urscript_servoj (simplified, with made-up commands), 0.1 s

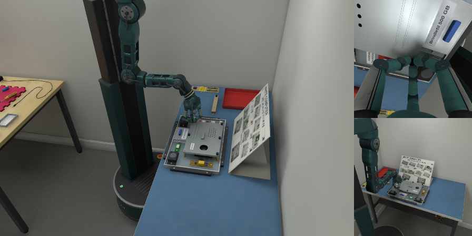R joints -29 -16 109 -8 -54 -168, 327 121 70, 0 0 -100, -95 -32 0, 7, tips 0 -13 151, 9 5 150, -11 6 151. Torso joints 825. Base. Camera 1135 -800 1043, -56 55 -62, 73 68 -5
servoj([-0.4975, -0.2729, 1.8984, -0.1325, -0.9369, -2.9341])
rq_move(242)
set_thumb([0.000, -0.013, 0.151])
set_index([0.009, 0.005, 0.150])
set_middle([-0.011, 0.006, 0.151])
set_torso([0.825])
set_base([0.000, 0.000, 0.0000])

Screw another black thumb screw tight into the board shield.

servoj([-0.5739, -0.2572, 1.8855, -0.3450, -1.0103, -2.5889])
rq_move(255)
set_thumb([0.000, -0.001, 0.144])
set_index([-0.004, -0.003, 0.141])
set_middle([0.004, -0.003, 0.141])
set_base([0.000, 0.000, 0.0001])
